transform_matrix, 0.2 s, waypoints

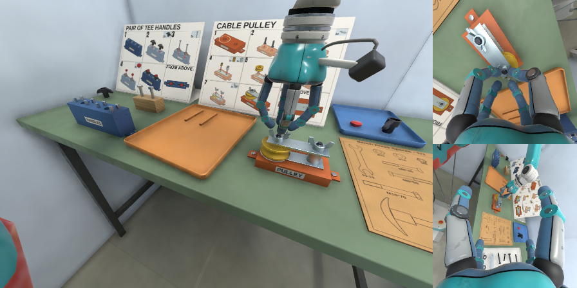R 297 -252 317, 24 88 -40, 97 -24 4, 126, tips 0 -73 123, 72 0 123, 0 72 123, -72 0 123. L 435 104 89, 0 0 -100, -94 -33 0, 21, tips 0 17 123, 17 0 123, 0 -17 123, -17 0 123. Base. Head 35 34. Camera 149 51 222, 68 48 -56, 57 -82 0
right matrix: 0.059 0.970 0.236 0.297 0.401 -0.239 0.884 -0.252 0.914 0.043 -0.403 0.317; gripper: 0.126; thumb: 0.000 -0.073 0.123; index: 0.072 0.000 0.123; middle: 0.000 0.072 0.123; ring: -0.072 0.000 0.123
left matrix: 0.330 -0.944 -0.001 0.435 -0.944 -0.330 0.001 0.104 -0.002 0.000 -1.000 0.089; gripper: 0.021; thumb: 0.000 0.017 0.123; index: 0.017 0.000 0.123; middle: 0.000 -0.017 0.123; ring: -0.017 0.000 0.123
base: 0.000 0.000 0.000
head: 0.611 0.596

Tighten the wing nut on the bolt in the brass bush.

right matrix: 0.058 0.970 0.236 0.297 0.401 -0.239 0.884 -0.252 0.914 0.044 -0.403 0.317
left matrix: 0.682 -0.732 -0.003 0.435 -0.732 -0.682 0.002 0.105 -0.003 0.001 -1.000 0.088; middle: 0.000 -0.017 0.122
